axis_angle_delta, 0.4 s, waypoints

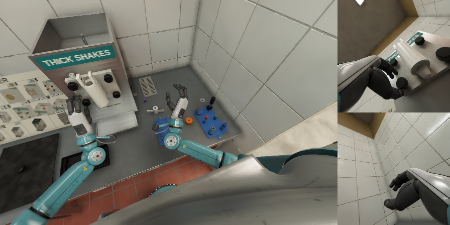R 510 -180 934, 100 0 0, 0 -77 64, 35, tips 15 22 125, 24 72 126, 7 72 125. L 565 196 949, 100 0 0, 0 -9 -100, 40, tips 13 -17 125, 24 -72 125, 7 -72 125. Base. Camera 139 -25 1344, 53 -20 -82, -35 -94 0

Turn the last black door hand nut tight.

right position: 0.0 0.0 0.0; gripper: 3.5; thumb: 0.0 0.0 0.0; index: 0.0 0.0 0.0; middle: 0.0 0.0 0.0
left position: -0.1 0.1 0.3; rotation: -0.79 -0.57 -0.23 0.3; gripper: 2.3; thumb: 0.4 -1.3 -0.1; index: 0.0 0.1 0.0; middle: 0.0 0.0 0.0
base: 0.0 0.0 0.0
